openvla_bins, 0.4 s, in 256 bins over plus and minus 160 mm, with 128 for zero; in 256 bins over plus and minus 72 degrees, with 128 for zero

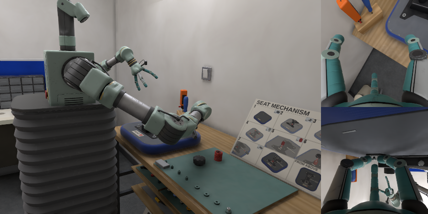R 115 109 1255, -31 39 87, -90 -40 -14, 16, tips 0 -17 146, 14 8 146, -12 8 146. L -90 -154 1510, 56 81 16, -4 22 -97, 142, tips 0 82 147, 71 -41 147, -71 -41 147. Base. Camera 479, 3 -97 -24

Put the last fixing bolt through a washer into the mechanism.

129 119 122 127 129 127 39 128 126 129 130 129 128 125 129 129 128 128 128 128 128 128 255 128 128 128 128 128 128 128 128 128 128 128 128
